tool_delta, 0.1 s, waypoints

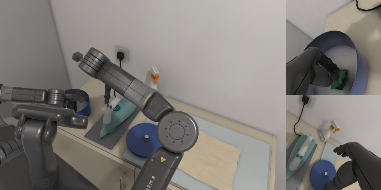R -77 539 597, 0 100 0, 58 0 81, 96, tips 15 -12 123, 21 106 124, 4 106 125, -13 107 122, -28 104 102. L -334 822 760, 0 100 2, 0 2 -100, 0, tips 15 -36 125, 21 -51 126, 4 -51 127, -13 -47 122, -28 -49 109. Camera 836, 3 68 74, 100 -4 0

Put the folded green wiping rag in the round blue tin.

R500501500500500500500 L500499505497500500500t501486496i499509496m500504498r500500500l500499500
